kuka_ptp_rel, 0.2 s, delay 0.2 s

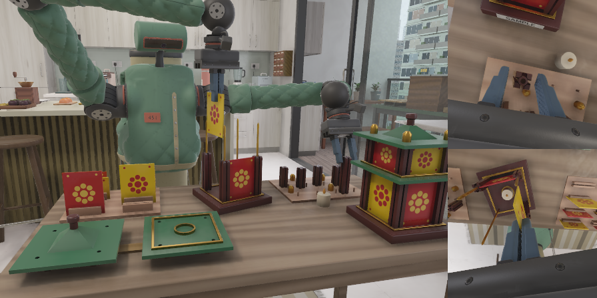R joints 130 17 -109 100 -52 80 59, 657 104 1064, -2 -1 -100, 24 -97 0, 2. L joints 120 82 -116 120 79 -69 -143, 692 500 877, 45 -3 -89, -6 -100 0, 39. Torso joints 460. Camera 1490 -108 1115, -94 26 -22, 27 96 1

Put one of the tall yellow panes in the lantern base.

R: PTP_REL {A1 -0.78, A2 -0.10, A3 -0.60, A4 0.81, A5 -1.00, A6 -1.08, A7 0.60}
R: GRIP(0.0)
L: PTP_REL {A1 -0.02, A2 0.03, A3 0.01, A4 0.08, A5 -0.06, A6 0.01, A7 0.06}
